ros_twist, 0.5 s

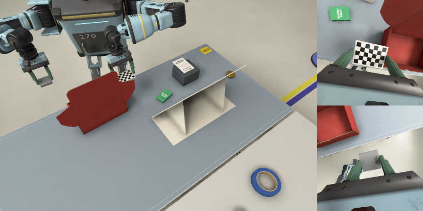R 449 -241 173, 19 7 -98, 36 -93 0, 53. L 452 137 145, 25 12 -96, 39 -92 -1, 91. Base. Camera 1225 177 879, -60 11 -80, 17 99 0

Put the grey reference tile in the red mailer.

right_twist: {linear: {x: 0.000, y: 0.000, z: 0.000}, angular: {x: 0.00, y: 0.00, z: 0.00}}
right_gripper: {position: 0.042}
left_twist: {linear: {x: 0.111, y: -0.200, z: -0.038}, angular: {x: 0.00, y: 0.00, z: 0.05}}
left_gripper: {position: 0.080}
cmd_vel: {linear: {x: 0.000, y: 0.000}, angular: {z: 0.000}}
